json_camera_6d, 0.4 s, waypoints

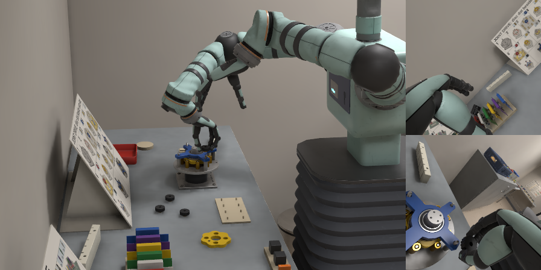R 6 36 2021, 0 94 34, 86 -17 47, 21, tips 12 23 104, 18 57 105, 3 57 105. L 42 -67 1532, -1 94 34, 99 -3 11, 81, tips 13 10 103, 18 -89 104, 3 -90 105. Base. Camera 859, 0 -94 -34
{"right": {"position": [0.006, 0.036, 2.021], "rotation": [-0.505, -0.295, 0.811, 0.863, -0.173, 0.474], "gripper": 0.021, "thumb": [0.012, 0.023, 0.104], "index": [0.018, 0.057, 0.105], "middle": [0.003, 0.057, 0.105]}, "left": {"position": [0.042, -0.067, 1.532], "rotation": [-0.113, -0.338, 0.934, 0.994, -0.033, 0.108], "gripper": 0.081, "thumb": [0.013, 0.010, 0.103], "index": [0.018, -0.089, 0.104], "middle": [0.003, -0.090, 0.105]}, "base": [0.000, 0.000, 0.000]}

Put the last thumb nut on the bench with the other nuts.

{"right": {"position": [-0.001, 0.047, 1.998], "rotation": [0.184, -0.330, 0.926, 0.983, 0.064, -0.173], "gripper": 0.006, "thumb": [0.013, 0.033, 0.101], "index": [0.017, 0.050, 0.103], "middle": [0.004, 0.052, 0.104]}, "left": {"position": [0.042, -0.067, 1.532], "rotation": [-0.113, -0.337, 0.935, 0.994, -0.032, 0.108], "gripper": 0.081, "thumb": [0.013, 0.010, 0.103], "index": [0.018, -0.089, 0.104], "middle": [0.003, -0.090, 0.105]}, "base": [0.000, 0.000, 0.000]}
